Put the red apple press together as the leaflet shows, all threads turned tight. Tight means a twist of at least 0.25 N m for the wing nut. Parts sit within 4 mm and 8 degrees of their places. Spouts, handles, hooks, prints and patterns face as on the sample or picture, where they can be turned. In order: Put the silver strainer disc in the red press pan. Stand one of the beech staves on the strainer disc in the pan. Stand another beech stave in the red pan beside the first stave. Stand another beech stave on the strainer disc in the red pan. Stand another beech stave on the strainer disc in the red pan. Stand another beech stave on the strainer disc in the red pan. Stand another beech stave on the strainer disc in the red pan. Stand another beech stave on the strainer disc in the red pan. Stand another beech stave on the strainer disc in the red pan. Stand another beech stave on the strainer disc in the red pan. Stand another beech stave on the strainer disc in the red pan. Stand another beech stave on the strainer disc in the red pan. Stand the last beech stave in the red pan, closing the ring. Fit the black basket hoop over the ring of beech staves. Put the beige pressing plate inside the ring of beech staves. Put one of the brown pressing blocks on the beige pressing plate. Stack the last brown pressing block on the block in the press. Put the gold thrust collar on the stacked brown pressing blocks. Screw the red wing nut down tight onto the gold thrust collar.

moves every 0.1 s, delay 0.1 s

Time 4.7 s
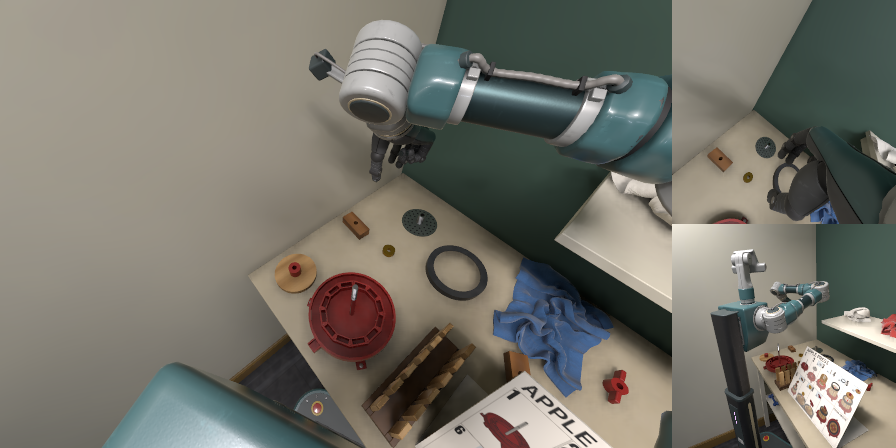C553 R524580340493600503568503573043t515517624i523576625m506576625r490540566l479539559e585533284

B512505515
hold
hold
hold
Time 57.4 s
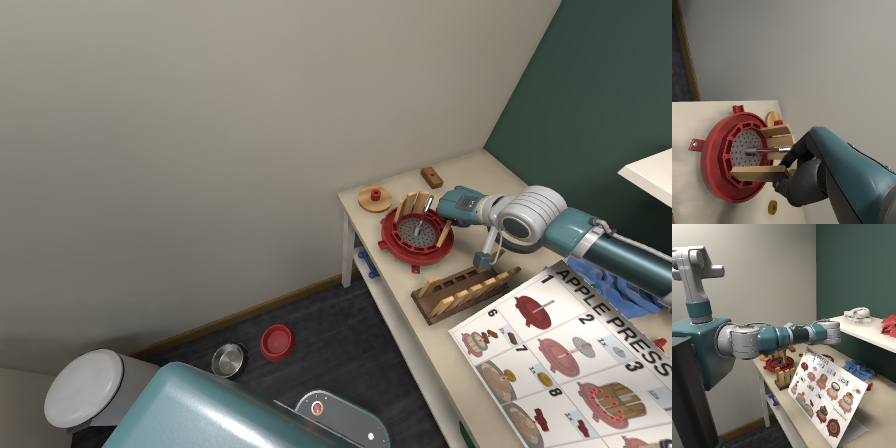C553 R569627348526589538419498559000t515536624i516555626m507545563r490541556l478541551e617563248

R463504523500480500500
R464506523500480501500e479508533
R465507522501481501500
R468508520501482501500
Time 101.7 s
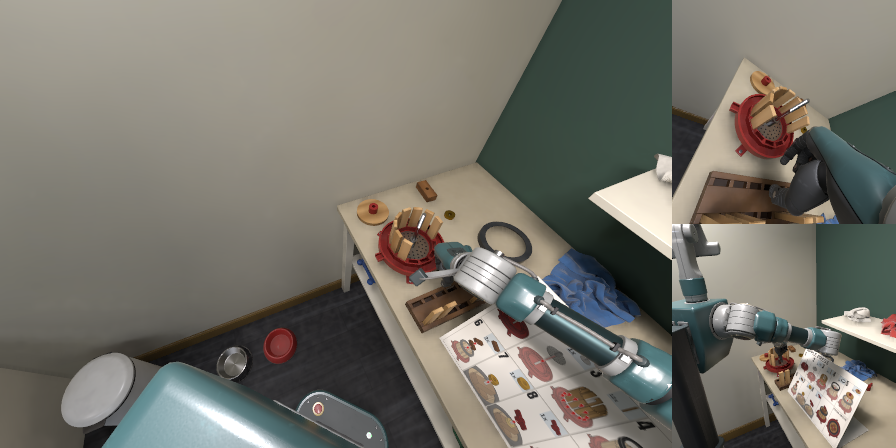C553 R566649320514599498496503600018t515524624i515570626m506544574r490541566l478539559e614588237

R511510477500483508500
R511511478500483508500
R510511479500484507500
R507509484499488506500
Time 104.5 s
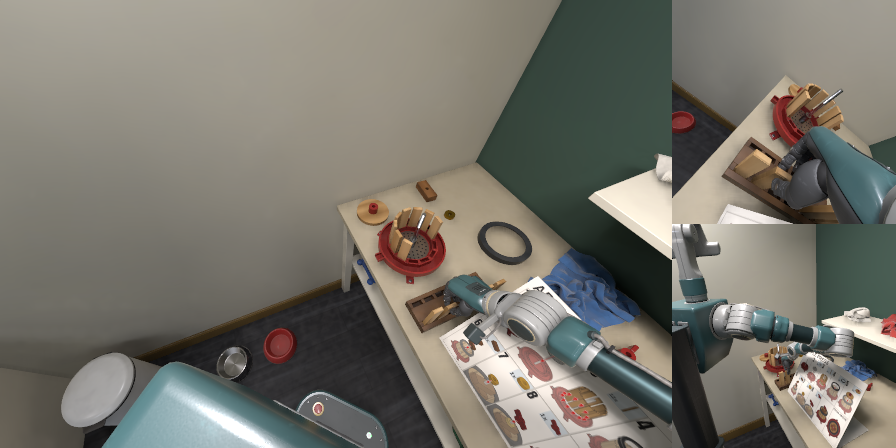C553 R573664307499600500462500593001t515533624i516554626m506544573r490541565l479539559e619581219

R499490499t501515495m500500497r500500497
R499482500500501500500t501515495i502486495m500500497r500500497l501501497
R499482502500503500500m500500497r500500497
R499487504500505500500m500500497r500500497
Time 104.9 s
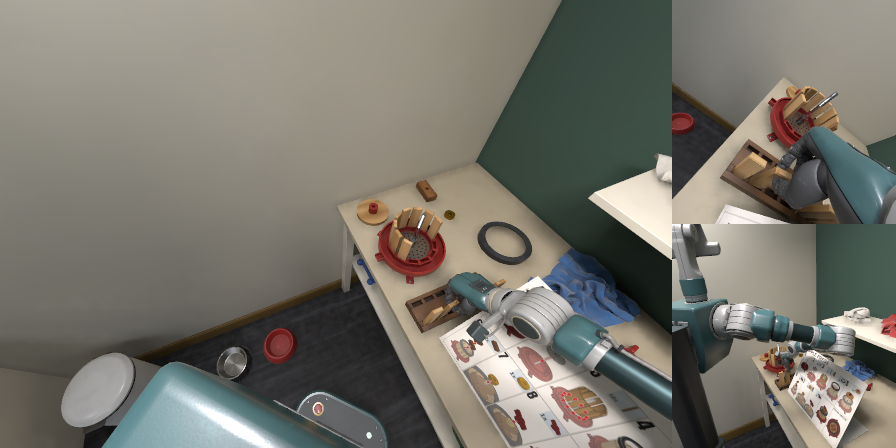C553 R573659307498600500463499593000t515534624i517554626m506544570r490541562l479540555e620580218

R500491508500510500500t503514496i502485494m500500497r500500497l500500498
R500492511500514500500
R501492514500518500500m500500497r500501497l500500498
R501492516500520500500e497508510
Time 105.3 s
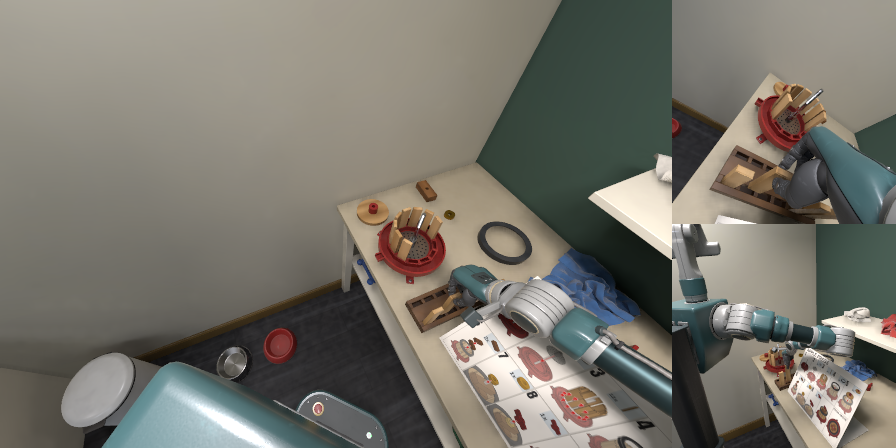C553 R573655311498600500481500598000t515534624i516553626m506544566r490541559l479540553e619581220

R501491516500520499500m500500497l500501499
R501491517501520499500m500501498r499501498l500501499
R501492516501520499500
R502493516500520500500
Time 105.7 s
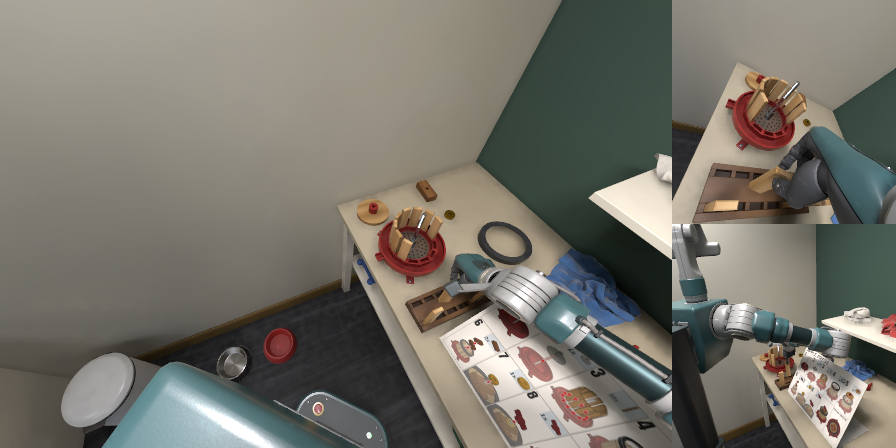C553 R574652317498600501506499600000t515534624i516553626m507545563r490542557l479541552e618584224

R502494517500520500500
R502495517500520499500
R501496517500520499500
R501496518501520499500
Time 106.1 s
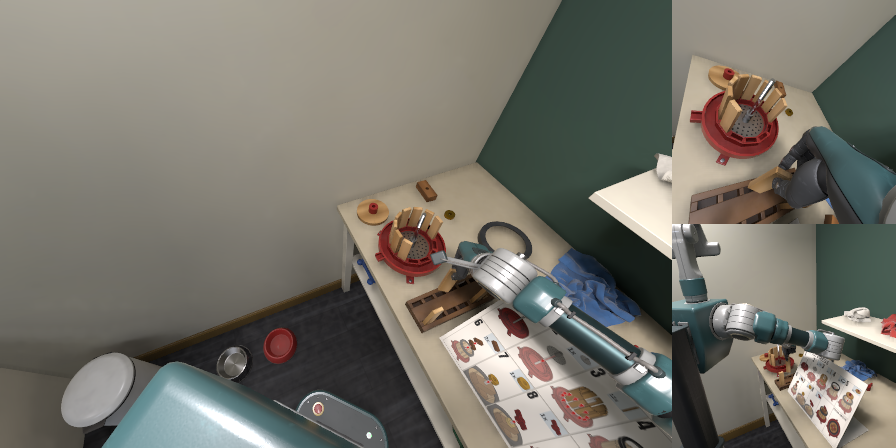C553 R576650324499600501534500594000t515534624i516553626m507545563r490542556l479541551e615590231

R501497518501520499500
R501499518500520500500e487509525
R501500518500520500500e486508526
R502499518500520499500e485508526
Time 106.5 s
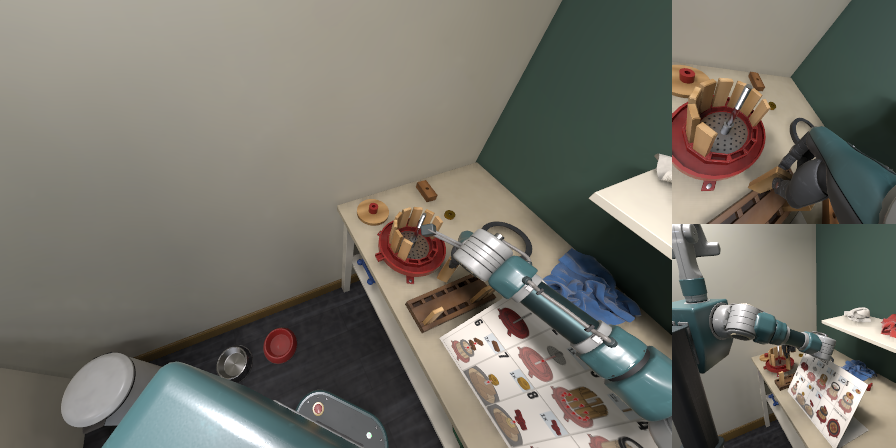C553 R577650333499600501562500578000t515534624i516553626m506545563r490542556l479541551e608595243

R502499518500520499500e483508526
R502499518501520499500e482507526
R501499518501520499500
R501499518500520499500
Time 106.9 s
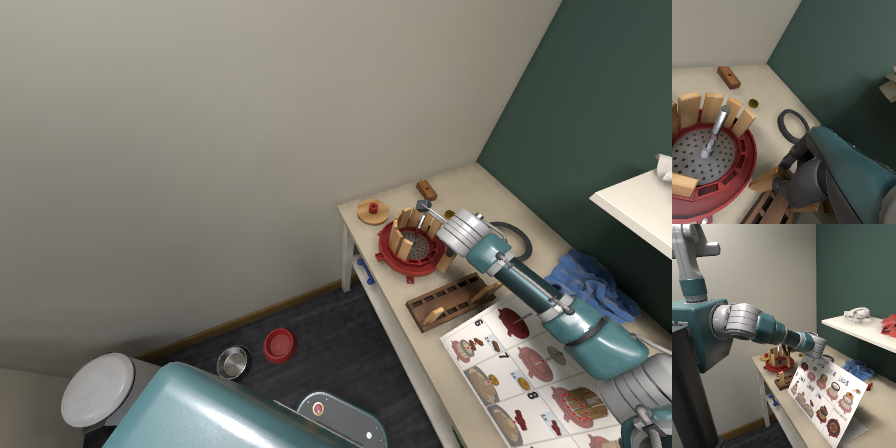C553 R579650340500600502580499560000t515534624i516553626m506545563r490542556l479541551e603598251

R501499519500521500500
R502499519500520499500
R502499518500520499500
R502499518500520499500
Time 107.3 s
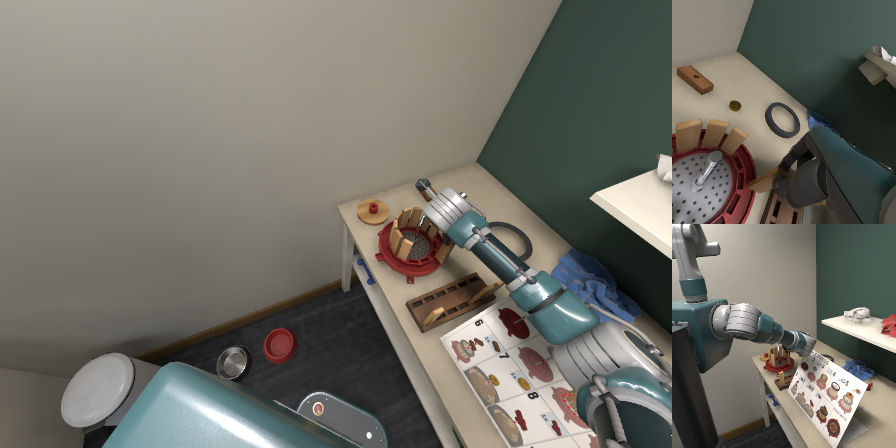C553 R580650348501600501594499535000t515534624i516553626m506545563r490542556l479541551e594600262

R501500518500520499500
R501499518501520499500
R502499517501520499500
R502499516500518500500
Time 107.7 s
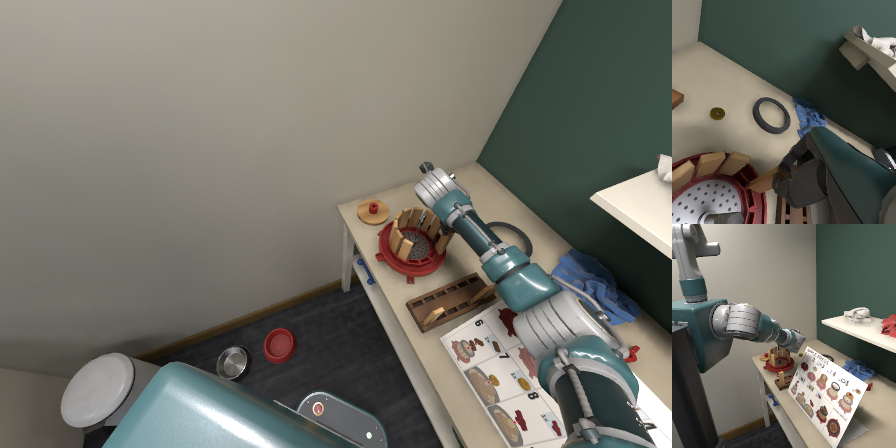C553 R581650355502600501600498506000t515534624i516553626m506545563r490542556l479541551e583599272

R501499513500514500500t504515495i502486494m500500499r500501500l500501500
R500499509500510499500
R499499504500506499500
R499499501
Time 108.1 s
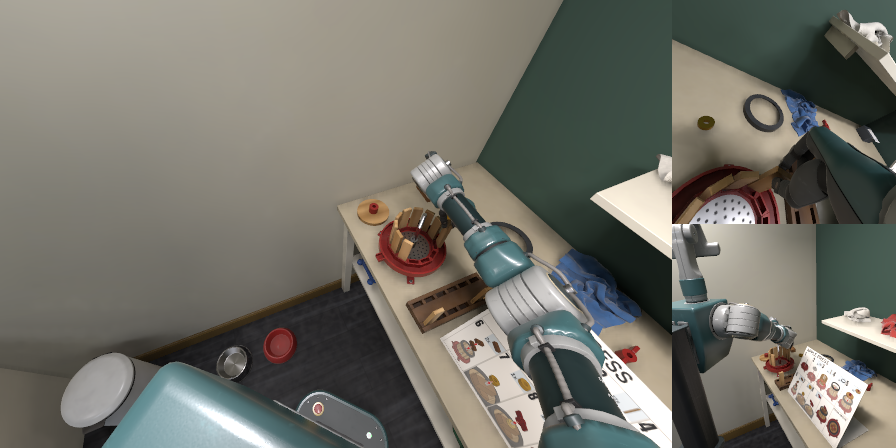C553 R582650360502600500599498487000t516534624i516554626m507545562r490543556l478542551e573595282

R499499499501500500500
hold
hold
R497500500
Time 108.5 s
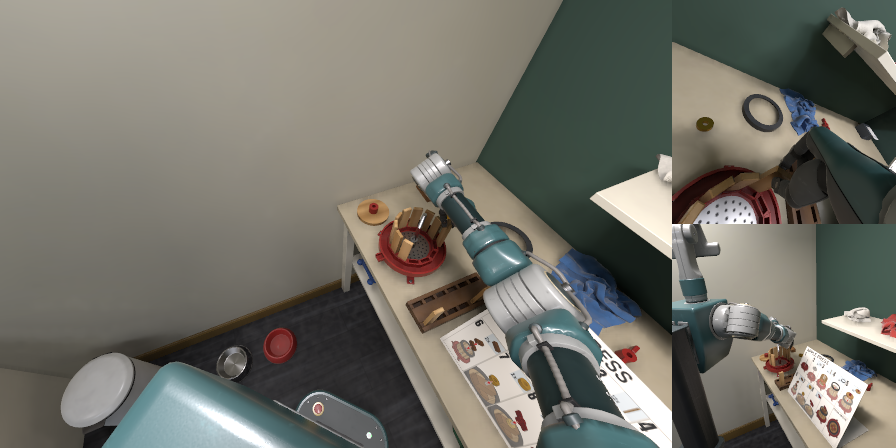C553 R582650360502600501599498487000t516534624i516554626m507545562r490543556l478542551e573595282

R495501500
R494501500
R495502499501500500500e499498502
R497503499
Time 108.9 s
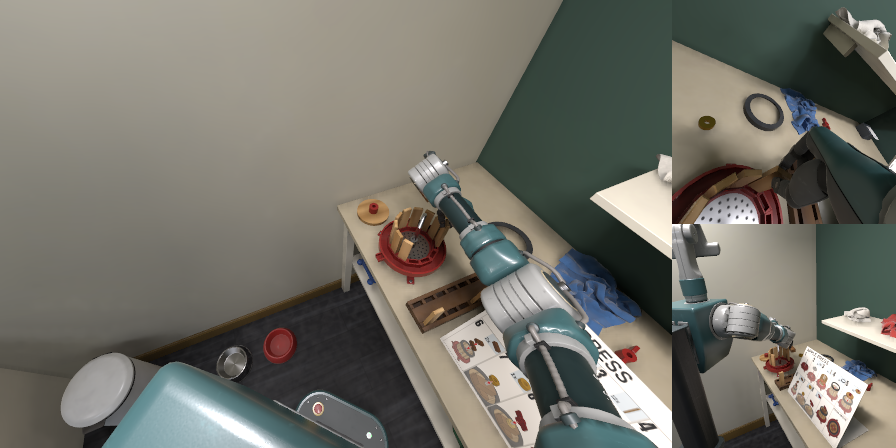C553 R581650361502600501599498487000t516534624i516554626m507545562r490543556l478542551e572596282

R499504499
R499506499
R498507499
R498509499
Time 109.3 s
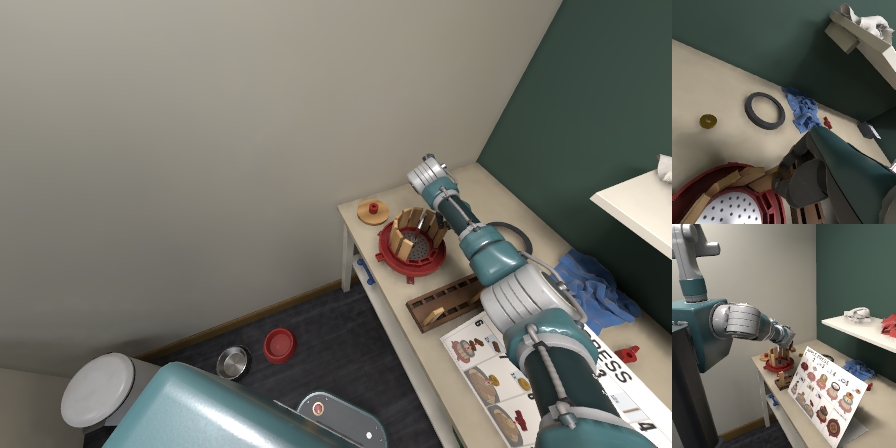C553 R581653361502600501599498487000t516534624i516554626m507545562r490543556l478542551e572596282

R498510499t501514495
R499509499
R499507499
R499504499
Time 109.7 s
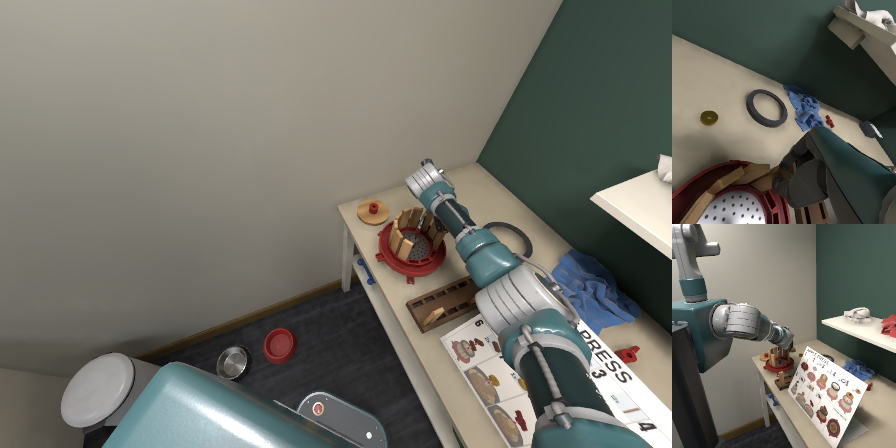C553 R581657361502600501599498487000t515534624i516554626m507545562r490543556l478542551e571597282

hold
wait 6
R499499498t501507498i501493498
R499498498t501500500i500499500
Rt500499500i500501500
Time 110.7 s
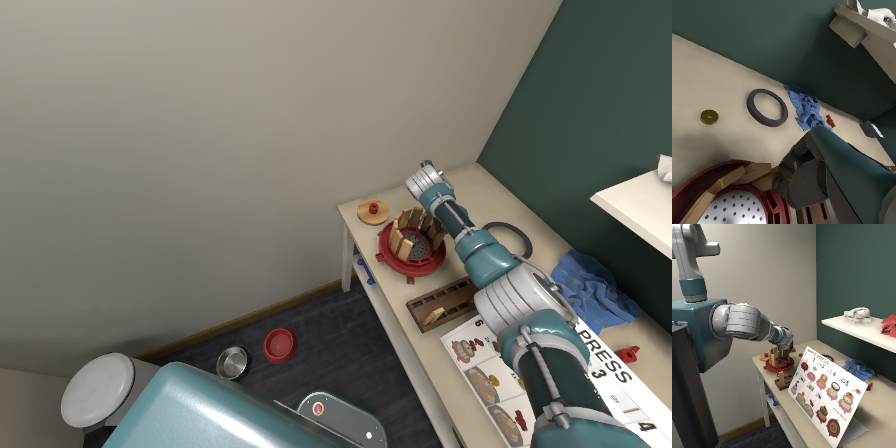C553 R581658360502600501599498487001t515534624i516554626m507545562r490543556l478542551e571597281

R498498500t500498500i500501500
R498497500t500498500i500502500
R498495500t500498500i500503500
R499487499t500492500i499511499m500499504r500499502l501498502
